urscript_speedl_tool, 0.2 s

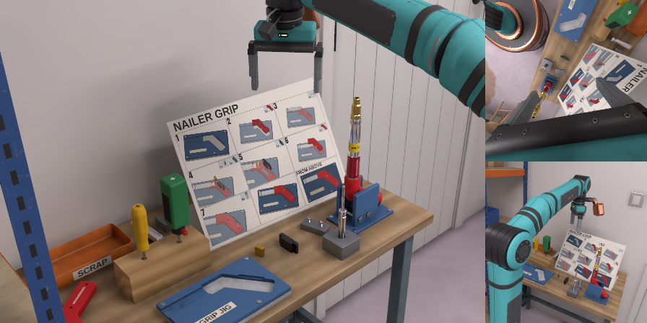R 65 466 1127, 0 100 0, -98 0 21, 110. Base. Camera 1615, -2 49 87, 100 4 0

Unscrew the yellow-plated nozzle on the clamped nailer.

speedl(in_tool([0.000, 0.000, 0.000, 0.00, 0.00, 0.00]), a=5)
rq_move(0)
set_base([-0.061, 0.196, -0.48])
